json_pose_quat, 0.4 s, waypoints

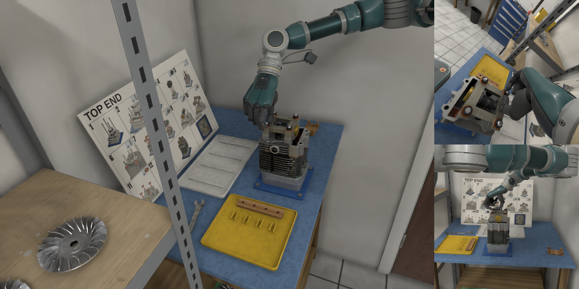R 537 -186 999, -1 5 -100, 5 100 5, 6, tips 18 32 106, 18 63 108, 7 43 74, -10 40 66, -21 39 60. Base. Camera 307 493 1443, 41 -72 -57, -90 -43 -10
{"arm": {"position": [0.537, -0.186, 0.999], "rotation": [0.006, -0.027, -0.999, -0.024], "gripper": 0.006, "thumb": [0.018, 0.032, 0.106], "index": [0.018, 0.063, 0.108], "middle": [0.007, 0.043, 0.074], "ring": [-0.010, 0.040, 0.066], "little": [-0.021, 0.039, 0.060]}, "base": [0.000, 0.000, 0.000]}

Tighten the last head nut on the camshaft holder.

{"arm": {"position": [0.536, -0.183, 1.000], "rotation": [0.014, 0.306, -0.952, -0.022], "gripper": 0.007, "thumb": [0.017, 0.032, 0.106]}}
